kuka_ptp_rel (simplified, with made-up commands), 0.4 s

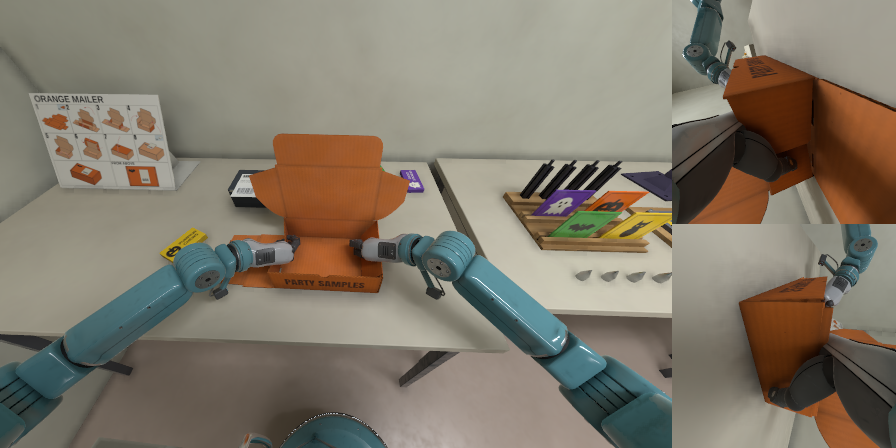R joints 40 29 -45 110 40 -51 -56, 547 -59 30, 71 3 -70, -4 100 0, 36, tips 16 32 124, 21 84 125, 4 81 125. L joints 23 45 -32 118 43 -34 -67, 536 167 38, 85 1 -53, -1 100 -1, 0, tips 15 -39 124, 22 -51 126, 3 -50 125. Torso joints 229. Base. Head 5 47. Camera 179 7 502, 68 6 -73, 9 -100 0

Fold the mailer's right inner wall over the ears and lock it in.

R: PTP_REL {A1 -0.20, A2 0.05, A3 0.04, A4 0.20, A5 -0.15, A6 0.00, A7 0.06}
R: GRIP(10.6)
R: SET_thumb({thumb_x 2.0, thumb_y 13.4, thumb_z -6.3})
R: SET_index({index_x 0.5, index_y -10.8, index_z -2.8})
R: SET_middle({middle_x 0.0, middle_y -6.6, middle_z -1.2})
L: PTP_REL {A1 0.00, A2 -0.01, A3 0.03, A4 0.08, A5 -0.05, A6 -0.08, A7 0.05}
L: SET_thumb({thumb_x 1.1, thumb_y -0.4, thumb_z 0.1})
L: SET_index({index_x 0.2, index_y 1.0, index_z -0.9})
L: SET_middle({middle_x 0.1, middle_y 0.5, middle_z -1.1})
